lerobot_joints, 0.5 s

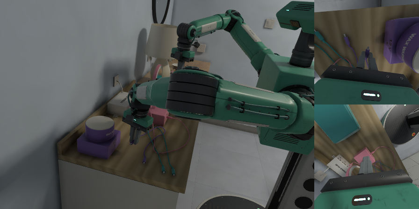R joints 130 41 -119 112 -63 80 -4, 515 -191 252, 0 0 -100, -90 43 0, 0. L joints 107 39 -122 103 95 -64 137, 596 205 60, 8 -1 -100, 97 -23 8, 11. Torso joints 524. Base. Camera 349 959 588, 20 -89 -41, -96 -27 12
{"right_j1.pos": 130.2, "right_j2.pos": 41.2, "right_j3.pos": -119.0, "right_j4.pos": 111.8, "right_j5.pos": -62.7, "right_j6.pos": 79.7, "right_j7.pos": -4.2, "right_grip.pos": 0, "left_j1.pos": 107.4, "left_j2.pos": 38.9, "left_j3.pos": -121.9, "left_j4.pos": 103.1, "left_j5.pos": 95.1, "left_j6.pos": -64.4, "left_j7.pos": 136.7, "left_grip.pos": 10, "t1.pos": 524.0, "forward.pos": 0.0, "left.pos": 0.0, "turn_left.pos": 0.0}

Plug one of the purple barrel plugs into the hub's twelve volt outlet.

{"right_j1.pos": 132.9, "right_j2.pos": 40.2, "right_j3.pos": -122.2, "right_j4.pos": 112.0, "right_j5.pos": -61.3, "right_j6.pos": 77.6, "right_j7.pos": 15.7, "right_grip.pos": 0, "left_j1.pos": 106.5, "left_j2.pos": 32.7, "left_j3.pos": -116.0, "left_j4.pos": 96.0, "left_j5.pos": 94.5, "left_j6.pos": -59.6, "left_j7.pos": 118.4, "left_grip.pos": 0, "t1.pos": 523.1, "forward.pos": 0.2, "left.pos": 0.0, "turn_left.pos": 0.0}
